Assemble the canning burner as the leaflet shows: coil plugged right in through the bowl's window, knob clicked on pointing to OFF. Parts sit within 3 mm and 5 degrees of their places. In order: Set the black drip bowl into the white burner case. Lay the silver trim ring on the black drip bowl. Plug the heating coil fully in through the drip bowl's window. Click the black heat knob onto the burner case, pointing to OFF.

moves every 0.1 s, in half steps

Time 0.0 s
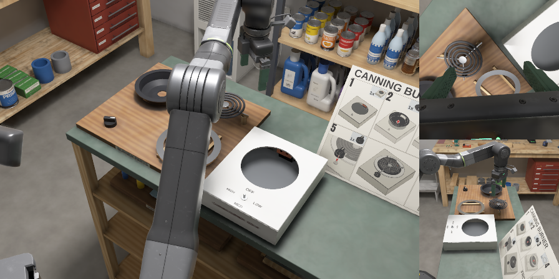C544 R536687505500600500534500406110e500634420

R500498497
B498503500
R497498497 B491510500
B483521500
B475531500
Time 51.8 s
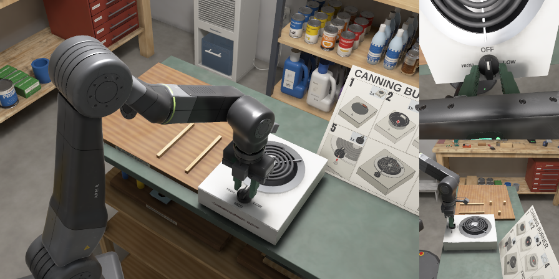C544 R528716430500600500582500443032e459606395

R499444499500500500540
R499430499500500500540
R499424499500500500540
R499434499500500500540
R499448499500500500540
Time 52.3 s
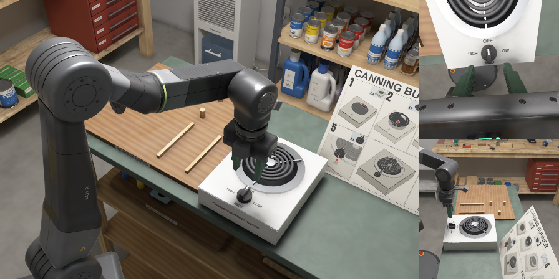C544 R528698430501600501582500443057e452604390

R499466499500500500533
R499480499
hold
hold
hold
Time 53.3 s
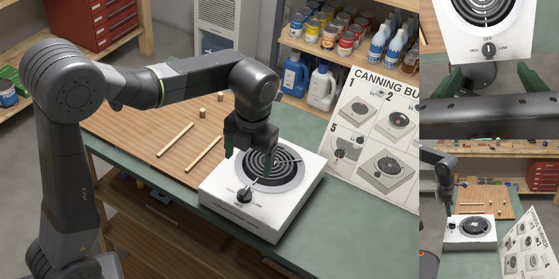C544 R528694429501600501582500443090e451604389

hold
hold
hold
hold
hold
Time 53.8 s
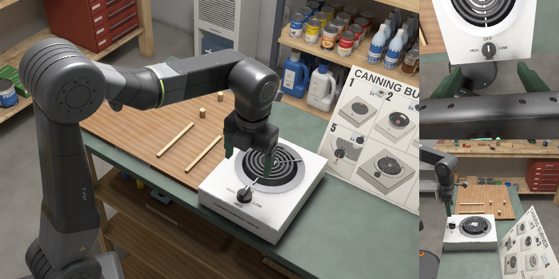C544 R528694429501600501582500443090e451604389

done
